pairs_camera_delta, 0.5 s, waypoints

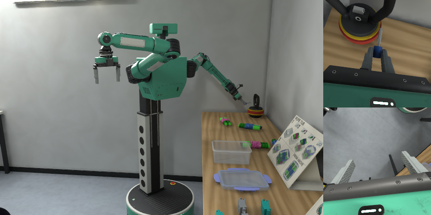R -282 -143 1400, 1 97 23, 80 -15 59, 110. L 771 -40 2488, 70 71 11, -8 23 -97, 19. Base. Camera 692, -2 -97 -23

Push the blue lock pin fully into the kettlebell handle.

R: position x=+1 y=+0 z=+0 rotation rx=+0.1 ry=+0.0 rz=+0.0 | L: position x=+19 y=+12 z=+61 rotation rx=+1.3 ry=-0.7 rz=+9.9 grip=-11 | base forward=+0 left=+0 turn_left=+0.0
